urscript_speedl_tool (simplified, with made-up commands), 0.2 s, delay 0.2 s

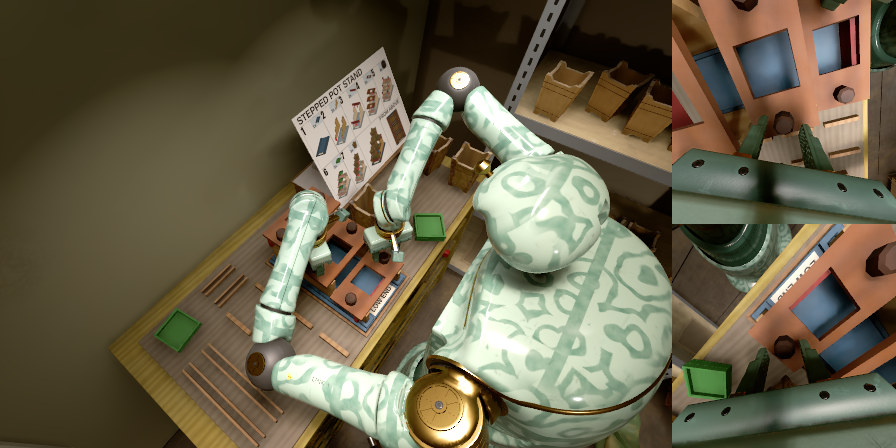R 105 826 476, 0 100 0, -93 0 -36, 43. L -73 774 424, 0 100 0, 39 0 -92, 44. Base. Camera 1739, -2 82 57, 100 3 0

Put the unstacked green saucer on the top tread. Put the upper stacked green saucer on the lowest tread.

right: speedl(in_tool([-0.087, -0.197, 0.010, -0.06, 0.13, 0.39]), a=5)
right: rq_move(50)
left: speedl(in_tool([-0.105, -0.009, -0.119, 0.04, -0.02, -0.44]), a=5)
left: rq_move(57)
set_base([0.000, 0.000, 0.00])
